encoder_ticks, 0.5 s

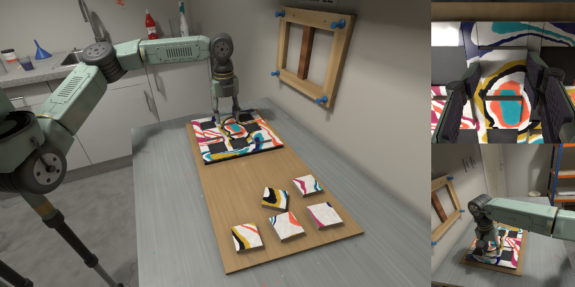R joints -63 109 92 83 71 90 -105, 762 196 42, 0 0 -100, 100 -8 0, 53. Torso joints 579. Base. Camera 525 -485 459, 21 78 -60, 94 -32 -8
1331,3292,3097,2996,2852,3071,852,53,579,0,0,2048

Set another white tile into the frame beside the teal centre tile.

1331,3296,3094,2994,2848,3076,853,68,579,0,0,2048
